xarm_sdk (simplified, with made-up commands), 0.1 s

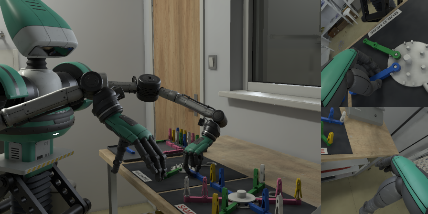R 524 -285 186, 0 0 -100, 100 0 0, 96, tips 15 -12 123, 21 106 124, 4 106 125, -13 107 122, -28 104 102. L 493 275 18, -2 -1 -100, 69 73 -2, 10, tips 15 -33 124, 24 -57 126, 6 -58 125, -10 -43 56, -22 -42 51. Base. Camera 876 -1049 441, -36 93 -13, 93 36 -2
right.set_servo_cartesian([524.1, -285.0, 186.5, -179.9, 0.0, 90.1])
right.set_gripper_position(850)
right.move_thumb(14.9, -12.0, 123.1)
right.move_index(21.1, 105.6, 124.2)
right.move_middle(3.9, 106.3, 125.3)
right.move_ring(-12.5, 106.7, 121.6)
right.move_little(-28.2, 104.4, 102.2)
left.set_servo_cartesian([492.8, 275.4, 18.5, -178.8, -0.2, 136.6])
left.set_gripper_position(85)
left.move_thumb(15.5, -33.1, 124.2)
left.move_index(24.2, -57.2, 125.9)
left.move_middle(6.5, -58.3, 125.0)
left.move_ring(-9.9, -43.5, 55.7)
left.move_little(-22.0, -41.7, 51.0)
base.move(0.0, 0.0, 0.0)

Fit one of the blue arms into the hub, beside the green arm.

right.set_servo_cartesian([524.2, -285.1, 186.4, -179.9, 0.0, 90.1])
left.set_servo_cartesian([492.8, 275.4, 18.7, -178.9, -0.1, 136.4])
left.set_gripper_position(0)
left.move_thumb(16.0, -36.6, 123.7)
left.move_index(23.7, -55.2, 125.4)
left.move_middle(6.5, -56.8, 124.5)
left.move_ring(-10.0, -42.9, 55.9)
left.move_little(-21.7, -41.8, 51.1)
base.move(0.0, -0.1, 0.0)
